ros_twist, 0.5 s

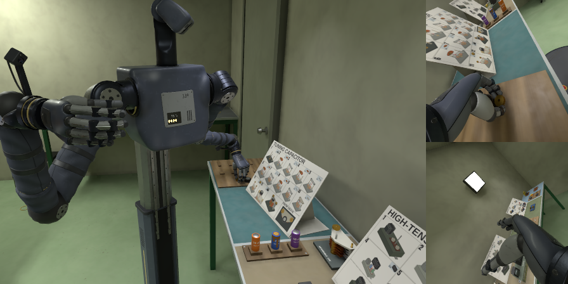R 423 -316 602, 32 95 -4, 95 -32 -1, 96, tips 15 -12 123, 21 106 124, 4 106 125, -13 107 122, -28 104 102. L -109 502 15, 0 0 -100, -98 18 0, 22, tips 15 -25 124, 24 -63 126, 6 -62 125, -10 -40 65, -21 -39 60. Base. Camera 939 -495 711, -75 58 -32, 62 79 0

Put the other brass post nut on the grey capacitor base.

right_twist: {linear: {x: 0.000, y: 0.000, z: 0.000}, angular: {x: 0.00, y: 0.00, z: 0.00}}
right_gripper: {position: 0.096}
right_thumb: {thumb_x: 0.000, thumb_y: 0.000, thumb_z: 0.000}
right_index: {index_x: 0.000, index_y: 0.000, index_z: 0.000}
right_middle: {middle_x: 0.000, middle_y: 0.000, middle_z: 0.000}
right_ring: {ring_x: 0.000, ring_y: 0.000, ring_z: 0.000}
right_little: {little_x: 0.000, little_y: 0.000, little_z: 0.000}
left_twist: {linear: {x: -0.001, y: -0.001, z: 0.021}, angular: {x: 0.00, y: 0.00, z: 0.00}}
left_gripper: {position: 0.005}
left_thumb: {thumb_x: 0.002, thumb_y: -0.016, thumb_z: -0.004}
left_index: {index_x: -0.001, index_y: 0.007, index_z: -0.001}
left_middle: {middle_x: 0.000, middle_y: 0.008, middle_z: -0.002}
left_ring: {ring_x: 0.000, ring_y: 0.002, ring_z: -0.009}
left_little: {little_x: 0.001, little_y: -0.002, little_z: -0.009}
cmd_vel: {linear: {x: 0.000, y: 0.000}, angular: {z: 0.000}}
